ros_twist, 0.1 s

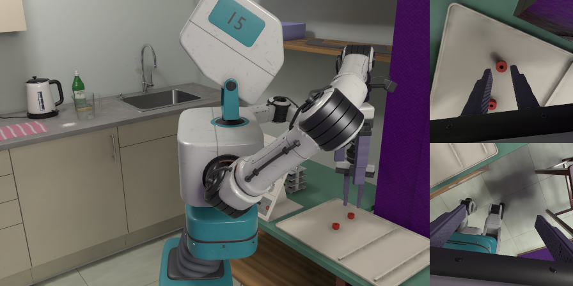R 342 -147 406, 0 0 -100, 0 -100 0, 128. L 534 300 69, 0 0 -100, 89 -45 0, 34. Base. Camera -12 -1095 821, 4 94 -34, 100 -5 -2

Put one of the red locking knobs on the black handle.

right_twist: {linear: {x: 0.000, y: 0.000, z: 0.000}, angular: {x: 0.00, y: 0.00, z: 0.00}}
right_gripper: {position: 0.128}
left_twist: {linear: {x: 0.000, y: -0.001, z: -0.034}, angular: {x: 0.00, y: 0.00, z: -0.26}}
left_gripper: {position: 0.034}
cmd_vel: {linear: {x: 0.000, y: 0.000}, angular: {z: 0.00}}
